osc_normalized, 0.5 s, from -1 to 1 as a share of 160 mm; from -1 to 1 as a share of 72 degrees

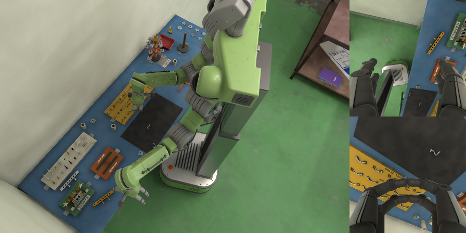R 415 26 97, 7 3 -100, -28 96 1, 0, tips 18 -7 130, 18 7 131, -18 6 129, -18 -5 130. L 298 533 212, 0 0 -100, 98 -18 0, 126, tips 18 74 147, 18 -74 147, -18 -74 147, -18 74 147. Base. Camera 150 791 1505, 2 -47 -88, -97 -21 9

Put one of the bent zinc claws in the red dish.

[0.137, -0.677, 0.313, -0.012, 0.056, 0.072, 1.00, 0.000, 0.000, 0.000, 0.000, 0.000, 0.000, 0.000, 0.000, 0.000, 0.000, 0.000, 0.000, 0.000, 0.000, 0.000, 0.000, 0.000, 0.000, -1.00, 0.000, 0.000, 0.000, 0.000, 0.000, 0.000, 0.000, 0.000, 0.000, 0.000, 0.000, 0.000, 0.000, 0.000, 0.000]
